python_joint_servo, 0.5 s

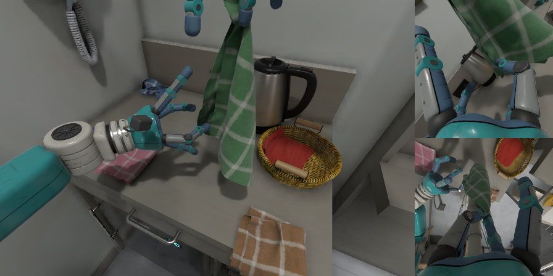R joints 100 12 -78 69 100 -95 -160, 435 39 493, -2 -14 -99, -56 -82 13, 0, tips 0 -4 124, 76 0 122, 0 4 127, -75 0 122. L joints 1 10 -11 89 102 -42 -2, 467 108 306, 60 -80 0, -80 -60 0, 55, tips 0 35 123, 96 0 109, 0 -34 123, -93 0 112. Torso joints 563. Base. Head 13 41. Camera 158 18 534, 73 16 -66, 22 -98 0
right.servo_j([1.754, 0.215, -1.366, 1.209, 1.737, -1.655, -2.786])
right.gripper.move(0.000)
right.move_thumb(0.000, -0.004, 0.124)
right.move_index(0.076, 0.000, 0.122)
right.move_middle(0.000, 0.004, 0.127)
right.move_ring(-0.075, 0.000, 0.122)
left.servo_j([0.024, 0.174, -0.195, 1.558, 1.776, -0.734, -0.041])
left.gripper.move(0.055)
left.move_thumb(0.000, 0.035, 0.123)
left.move_index(0.096, 0.000, 0.109)
left.move_middle(0.000, -0.034, 0.123)
left.move_ring(-0.093, 0.000, 0.112)
torso.move(0.563)
base.move(0.000, 0.000, 0.000)
head.move(0.218, 0.721)

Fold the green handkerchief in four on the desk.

right.move_thumb(0.000, 0.017, 0.111)
right.move_index(0.075, 0.000, 0.122)
right.move_middle(0.000, -0.030, 0.104)
left.servo_j([0.051, 0.202, -0.153, 1.518, 1.816, -0.778, -0.054])
left.move_ring(-0.096, 0.000, 0.109)
head.move(0.221, 0.722)
